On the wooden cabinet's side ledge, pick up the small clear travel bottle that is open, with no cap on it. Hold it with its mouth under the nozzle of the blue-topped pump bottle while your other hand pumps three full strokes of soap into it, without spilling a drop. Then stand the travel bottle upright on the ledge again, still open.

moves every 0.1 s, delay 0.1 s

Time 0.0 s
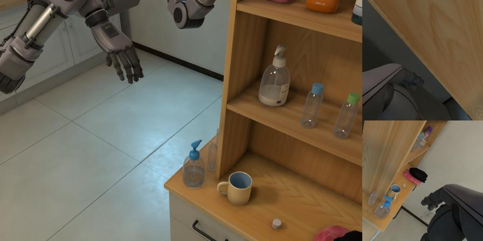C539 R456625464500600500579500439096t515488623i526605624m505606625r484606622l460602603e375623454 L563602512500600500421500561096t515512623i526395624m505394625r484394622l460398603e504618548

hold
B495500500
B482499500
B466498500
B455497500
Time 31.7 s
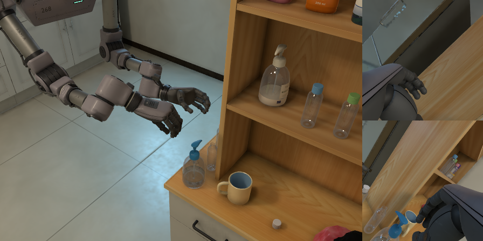C539 R490673454536593495592464488015t515532624i522561625m505562625r488562622l469563609e387658501 L513683496548511413413504452052t515487625i523420625m505420625r486419621l465419610e421676592

hold
hold
hold
hold
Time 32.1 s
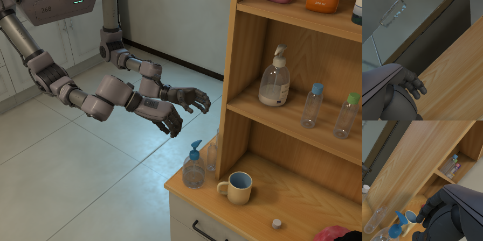C539 R490673454536593495592464488015t515532624i522561625m505562625r488562622l469563609e387658501 L513683496548511413413504452052t515487625i523420625m505420625r486419621l465419610e421676592

hold
hold
hold
hold
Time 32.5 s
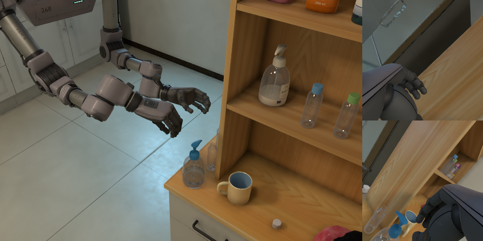C539 R490673454536593495592464488015t515532624i522561625m505562625r488562622l469563609e387658501 L513683496548511413413504452052t515487625i523420625m505420625r486419621l465419610e421676592

hold
hold
hold
hold
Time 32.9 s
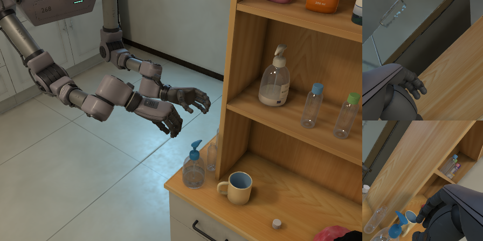C539 R490673454536593495592464488015t515532624i522561625m505562625r488562622l469563609e387658501 L513683496548511413413504452052t515487625i523420625m505420625r486419621l465419610e421676592

hold
hold
hold
hold
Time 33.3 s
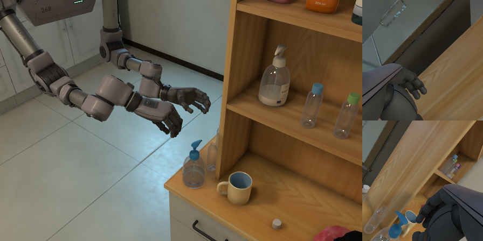C539 R490673454536593495592464488015t515532624i522561625m505562625r488562622l469563609e387658501 L513683496548511413413504452052t515487625i523420625m505420625r486419621l465419610e421676592

done
